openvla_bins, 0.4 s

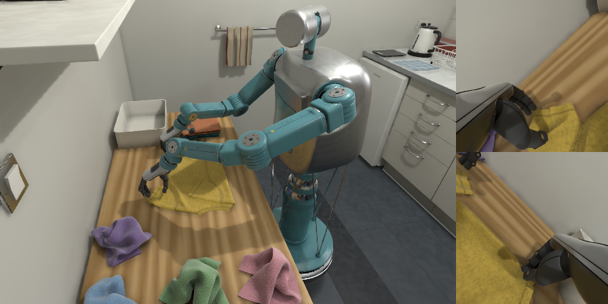R -274 3 1339, -1 83 56, -98 11 -18, 0, tips 13 42 124, 21 48 125, 4 51 126. L -275 150 1081, 0 83 56, 98 -12 18, 44, tips 15 -17 124, 21 -76 125, 4 -76 125. Base. Camera 772, 0 -83 -56

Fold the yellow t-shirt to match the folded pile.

128 128 128 128 128 128 0 128 128 128 128 128 128 128 128 128 129 131 130 128 128 128 116 128 128 128 128 128 128 128 128 128 128 128 128
